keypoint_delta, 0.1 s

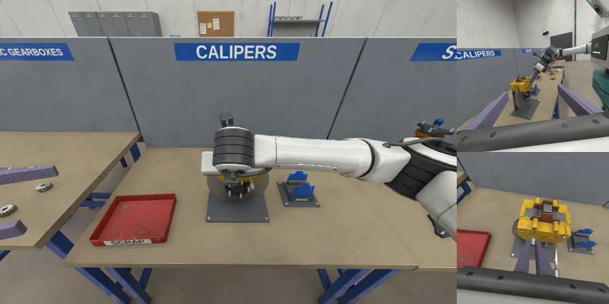R 8 342 381, 0 76 65, 100 0 -1, 12. L -347 233 199, 91 11 41, 41 0 -91, 128. Base. Camera 1365, 0 57 82, 100 0 0

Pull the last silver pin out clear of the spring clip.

R498498472514502498490502498 L500499498501501501500500501 B500500500
